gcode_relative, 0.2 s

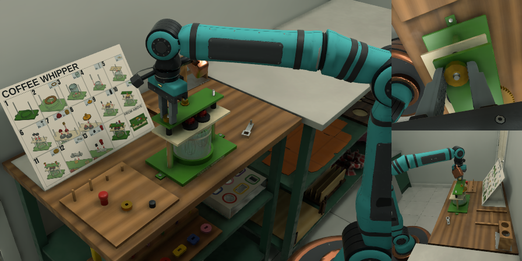R 504 427 193, 0 0 -100, 99 11 0, 27. Base. Camera -349 951 847, 66 -48 -58, -58 -81 0

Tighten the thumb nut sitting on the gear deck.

G91 G1 X-0.5 Y-0.1 Z0.3 A0.0 B0.0 C0.2 S40.0
